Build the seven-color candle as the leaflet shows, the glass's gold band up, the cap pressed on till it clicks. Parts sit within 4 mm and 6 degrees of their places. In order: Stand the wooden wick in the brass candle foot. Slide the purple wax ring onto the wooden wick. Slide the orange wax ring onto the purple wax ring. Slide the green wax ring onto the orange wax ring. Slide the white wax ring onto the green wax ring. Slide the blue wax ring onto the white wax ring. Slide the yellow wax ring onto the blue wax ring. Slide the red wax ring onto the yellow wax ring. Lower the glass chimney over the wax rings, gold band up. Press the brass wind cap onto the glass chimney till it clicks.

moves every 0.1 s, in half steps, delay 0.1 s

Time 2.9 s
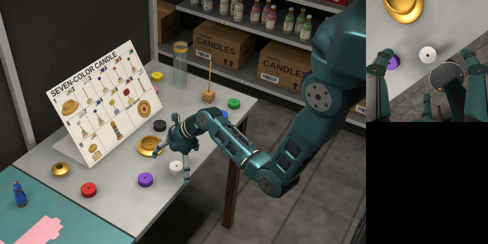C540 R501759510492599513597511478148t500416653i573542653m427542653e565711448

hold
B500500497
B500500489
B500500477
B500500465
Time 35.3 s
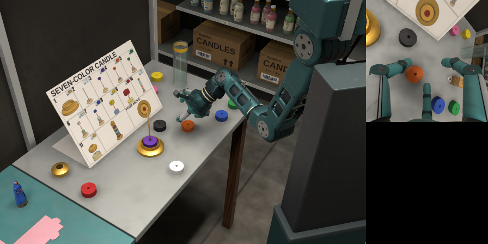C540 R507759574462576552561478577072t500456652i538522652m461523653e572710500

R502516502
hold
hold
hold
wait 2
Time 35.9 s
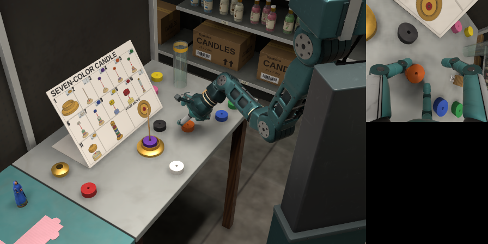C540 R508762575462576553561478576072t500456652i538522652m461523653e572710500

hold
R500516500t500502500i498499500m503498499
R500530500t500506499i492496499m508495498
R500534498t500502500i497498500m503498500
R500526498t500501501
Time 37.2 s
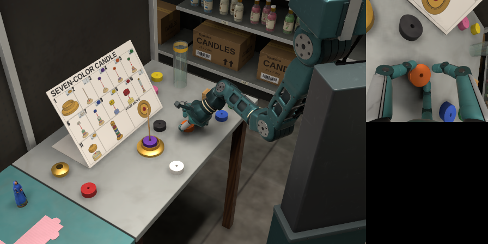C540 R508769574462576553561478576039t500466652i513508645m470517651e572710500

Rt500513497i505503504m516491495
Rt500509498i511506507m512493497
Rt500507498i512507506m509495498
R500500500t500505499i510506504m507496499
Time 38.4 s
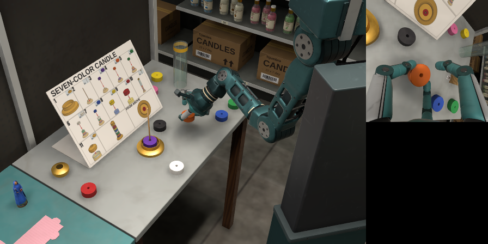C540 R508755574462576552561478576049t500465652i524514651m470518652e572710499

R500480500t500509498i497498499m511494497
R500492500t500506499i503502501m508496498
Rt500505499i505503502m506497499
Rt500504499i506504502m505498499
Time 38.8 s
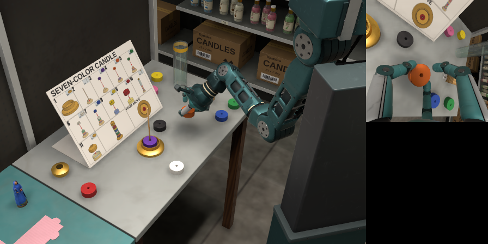C540 R508751574462576553561478576046t500465653i520512650m470517652e572710500

R500500498t500503499i505503502m503499499
R493490489500498500500t500502499i504503501m503499499
R487478478500494498500t500502500i503502501m503499499
R479460464498490498500t500503500i501500500m506497499
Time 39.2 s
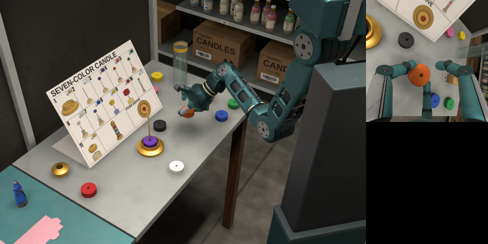C540 R507750573461576552560478577051t500465652i526515652m469518653e572710499

R474448450498486498500t500507498i495497498m510495497
R468440440498484498500t500508498i494496498m511494497
R467436436500482498500t500507498i496498499m508496498
R467434436500482500500t500505499i501500501m506497499
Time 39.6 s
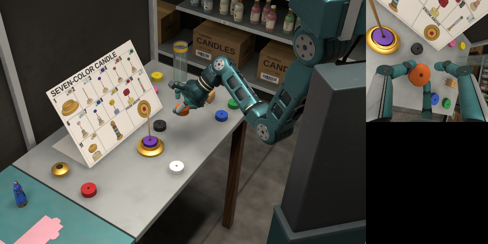C540 R501739562457577547552478583047t500465652i522513650m470518652e571710498

R465434436500482500500t500503499i504502501m505498499
R462438441500484500500m504498499
R457444446500484502500t500502500i504502501m504499499
R455458455500486502500m503499499
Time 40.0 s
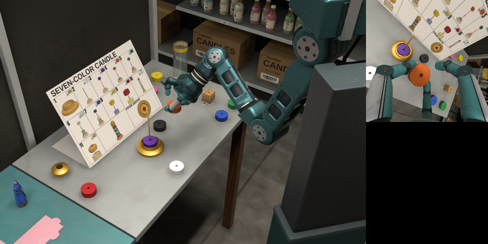C540 R493725549452577542541478588050t500465652i525515651m469518653e567710497

R456472467500490502500t500503499i501500500m505498498
R463484480500494502500t500504499m505498499
R473490488500496502500t500503499m505498499
R487496495t500505499i498499500m507497499
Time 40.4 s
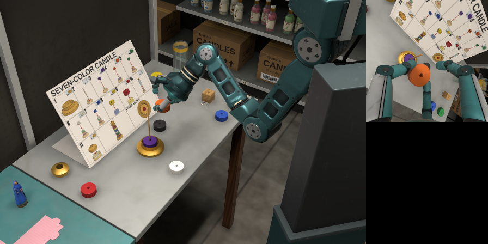C540 R484720542448576539536477591051t500465653i526515651m469518652e562708499

Rt500506499i497498500m508496498
Rm508497498
R500500500500498500500t500505499i499500500m506497498
Rt500503499i502501500m505498499
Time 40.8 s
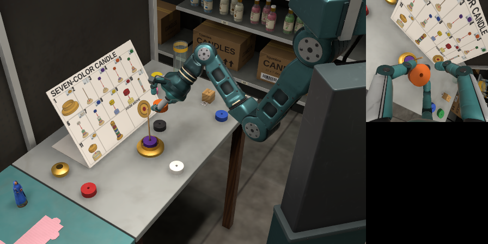C540 R483719542448576539535477591049t500465653i524514651m469518653e561708499

R500500500i503502500m504499499
Rt500502499m504499499
Ri502501500m503499499
R498500500m504499499
R483500506t500506499i497498500m508497498
R466500512t500509498i493496498m512494497
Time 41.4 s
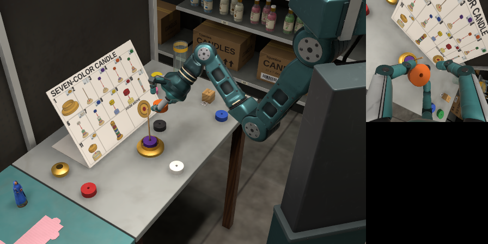C540 R483720542448576539534477591052t500464653i527516651m469518653e561708499

R454502515500500498500t500510498i492495498m513494496
R452506513t500507498i497498499m510495497
R463508510t500505499i502501501m507497498
R481508506t500504499i505503501m506498498
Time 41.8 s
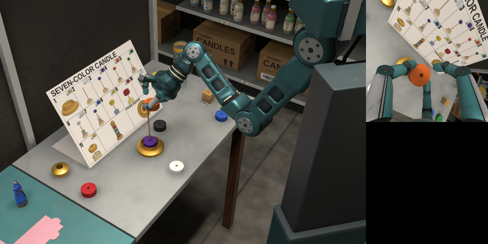C540 R475720545449577538534477591045t500465653i520512650m470517653e555705502

R494508501t500503499i505503501m505498498
R500508500t500502499i504502501m504499499
R500514500i503502501m504499499
R500520502t500504499i501500500m505498499
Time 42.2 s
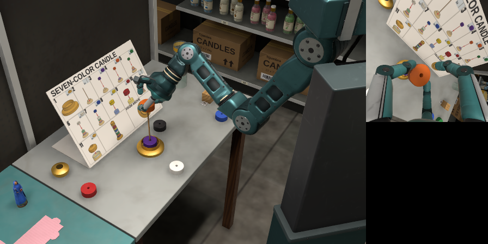C540 R472722545448577538534477591050t500464653i525515651m469518652e554704503

R502534502t500507499i496498499m509496498
R505546503498500502500t500509498i494496498m511495497
R509552502497500503500m511495497
R507554503497500505500t500506498i499499499m509496497
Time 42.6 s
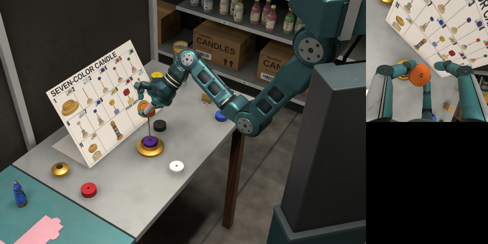C540 R472729546448577538534478591048t500465653i523514651m470518652e556706501

R504558499t500504499i502501501m507497499
R502560500t500503499i504503502m505498499
R500560500i505503502m504499499
R500560500t500502499m504499499
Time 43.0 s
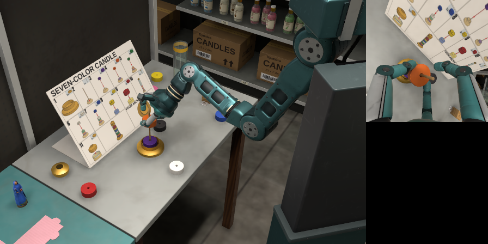C540 R473741546447576537535480592048t500465653i523513651m469518653e559707499

R500558500i503502500m503499499
R500558500i502501500m504499499
R500548500t500505499i498499499m507497498
R500534500i496498499m507497498
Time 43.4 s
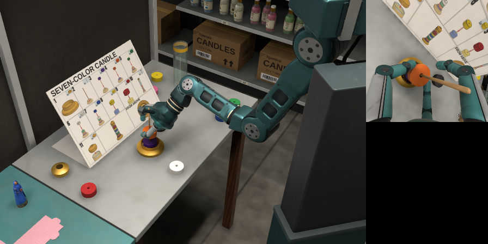C540 R473754546447576537535480592052t500464652i527516652m469518653e560708498

R500516500t500502500i499499500m502499500
R500504500t500499500i502501500m499500500
Rt500498500i504502501m498501500
Rt500497500i504502501m498501500
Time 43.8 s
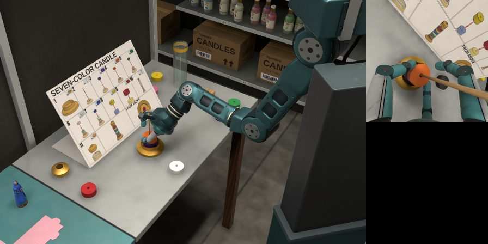C540 R473758546447576537535480592050t500464653i525514651m469518653e560708498

Rt500497500i504502501m498501500
Rt500497500i503502500m497502500
Ri505503500m498501500
hold
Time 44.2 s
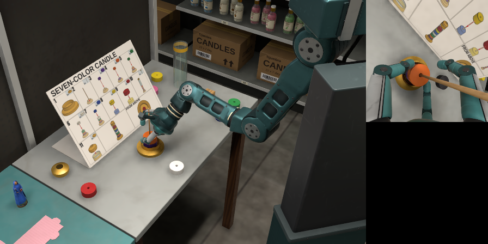C540 R473758546447576537535480592059t500460653i530517652m466519653e560708498

Ri504502500
hold
hold
R500480500t500496500i504502501m496502500
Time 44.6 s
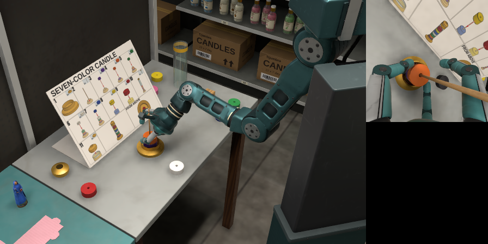C540 R473758546447576537535480592064t500459653i534520652m465520653e560708498

R500458500
R500430500i503502500
R500408500
R500394500
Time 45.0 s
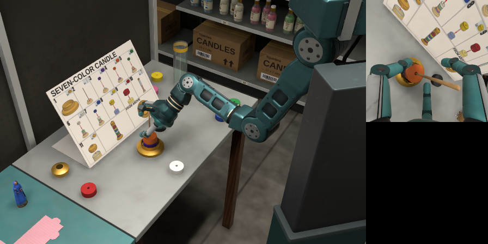C540 R473748546446576537535480592071t500456653i538522653m462522653e560708498

R500392500
R500398500
R500408502
R503428505
